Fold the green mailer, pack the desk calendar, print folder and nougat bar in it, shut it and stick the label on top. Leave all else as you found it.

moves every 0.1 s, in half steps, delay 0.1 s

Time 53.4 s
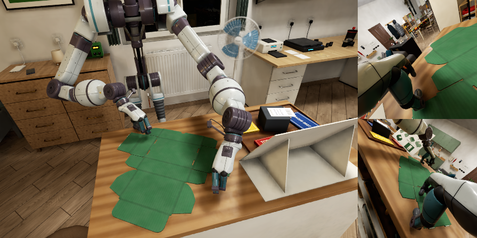C535 R446658446513598487570481431028t524525633i524592636m508555593e315627515 L530656363494598483533518593028t524475633i525409635m509446593e537599508

R502506500 L500504500
R502504500 L500504500
R500504500 L498506500
hold
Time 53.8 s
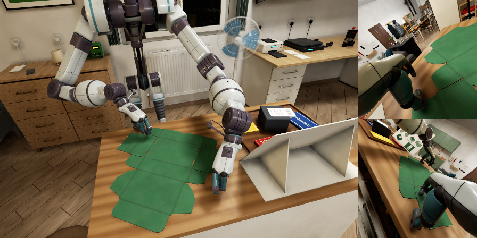C535 R446658445513598487570481431028t524525633i524592636m508555593e315627515 L530657363494598483533518593028t524475633i525409635m509446593e536599508

hold
hold
R500502500
L500502498
R500504500 L500504498
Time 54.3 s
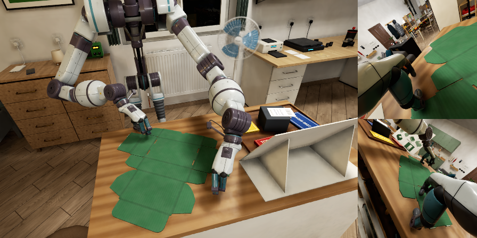C535 R446659445513598487570481431028t524525633i524592636m508555593e315627515 L530657363494598483533518593028t524475633i525409635m509446593e536599508

L500504500
R502504500 L500506500
R502504498
hold
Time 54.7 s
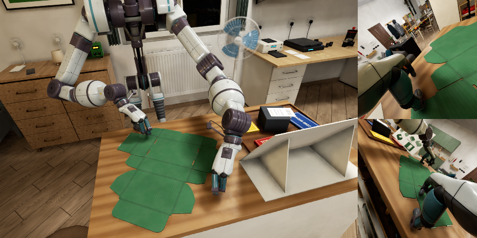C535 R446659445513598487570482431028t523525633i524592636m508555593e315627515 L530658363494598484533518593028t524475633i525409635m509446593e535599507

R500504498t501500501
R500504498500500500500
L500502500
R496502492t501499501 L504502506498502500500
R490502484500498500500 L508502514498504500500
R486500478500494502500 L510502518
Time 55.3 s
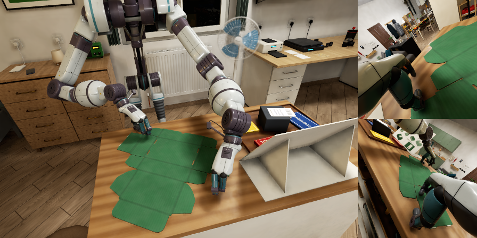C535 R446659445513598488570482431027t525525633i524592636m508555593e315627515 L530658364494598484533518593028t524475633i525409635m509446593e536599507

R484500476500490502500 L510504518
R482502476500486500500t499499500 L512504518
R480502476500482498500 L512506520
R482502478500482498500 L510506522t500501501
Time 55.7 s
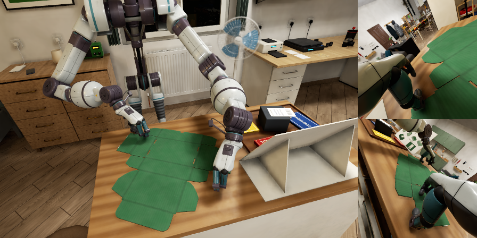C535 R443659441512599489575483436028t525525633i524592636m508555593e312622511 L532658367494598483534518592027t524475633i525409635m509446593e539601511

R482502478500482500500t498499500 L510506520498498500500
R484502478502482500500 L510506520
R482502476502482500500 L510508520
R484502478500482498500t499500501 L510508520
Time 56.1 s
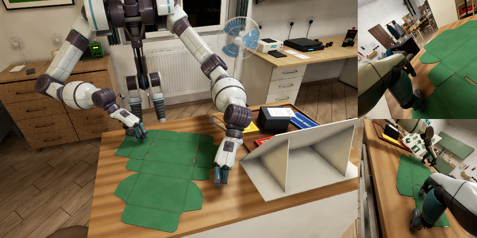C535 R440659436514599490583483447028t524524633i524592636m508555593e307615506 L533658372495598483534518592027t524475633i525409635m509446593e543603516

R484502480500482498500 L508506520t500502500
R486502478500482500500 L506508520
R486504478502482500500 L506508520
R486504478502482500500t500499501 L506506520
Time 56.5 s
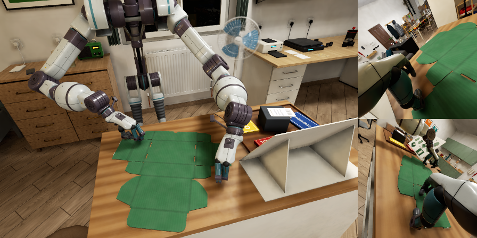C535 R437659432515599492590483459027t524525633i524592636m508555593e304607500 L535658376495598483534518593027t524475633i525409635m509446593e546605521

R486504478500484498500 L506508520
R486504478500482498500 L506508520t501503501
R486504478500482500500 L506508522
R488504476500482500500 L504506522
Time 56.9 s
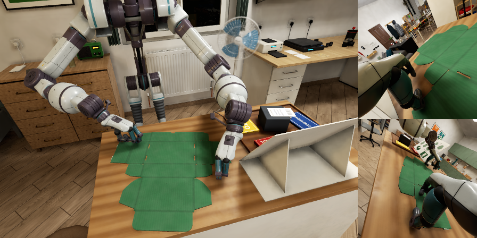C535 R434659428516599494594483469027t525526633i524592636m508555593e304604498 L535658380495598483534518592027t524474633i525409635m509446593e548606525

R488504478500482500500 L502506522
R488504478502482500500t498498501 L502506520t500502501
R488504478502482500500 L504508522
R490504478500482498500t498497501 L502508522500502502500
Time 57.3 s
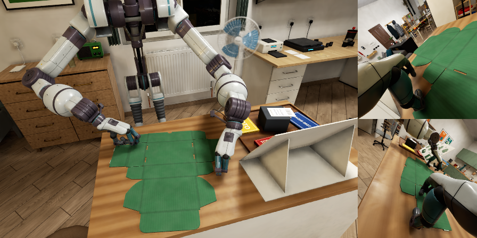C535 R432659424516599497597483482027t525526633i524592636m508555593e305602494 L536658384495598483534518592028t524476633i525409635m509446593e551608529

R490504480500482498500 L502508522
R490504478500482500500t499498500 L500506522
R490506476500482500500 L500506522t500501500
R492504478502482500500 L498506520
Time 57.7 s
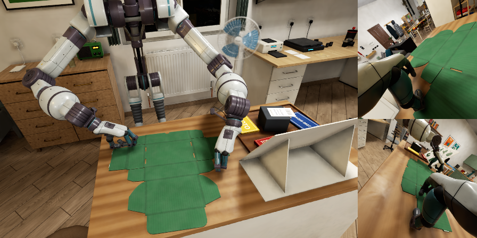C535 R430659420517598499598483494028t524524633i524592636m508555593e308602491 L536658389494599484534517592029t524476634i525409635m509446593e554609533

R492504478502482500500 L498508520
R492504480500482500500 L500508520
R492504482500486500500 L500508518
R496504490500492500500 L500506512
